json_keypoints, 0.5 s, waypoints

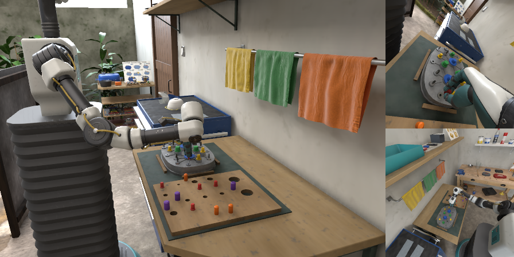R 473 -301 97, 3 5 -100, 18 98 6, 3, tips 15 38 124, 24 54 126, 6 57 125, -10 43 56, -22 42 51. Base. Camera 234 -1315 535, 24 92 -31, 97 -25 -2
{"arm": {"points": [469.1, -307.2, 216.9, 470.5, -312.1, 96.5, 474.7, -289.7, 97.7], "thumb": [15.0, 37.6, 124.1], "index": [23.7, 54.0, 125.6], "middle": [6.0, 56.7, 125.1], "ring": [-9.7, 43.4, 55.6], "little": [-21.8, 41.7, 50.6]}, "base": [0.0, 0.0, 0.000]}

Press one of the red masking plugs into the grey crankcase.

{"arm": {"points": [468.7, -304.0, 192.8, 470.4, -307.5, 72.5, 474.0, -287.9, 73.6], "thumb": [15.1, 47.0, 121.1], "index": [22.4, 49.3, 123.9], "middle": [5.8, 50.2, 122.4], "ring": [-9.8, 43.6, 55.5], "little": [-21.4, 41.7, 50.6]}, "base": [0.1, 0.0, 0.000]}
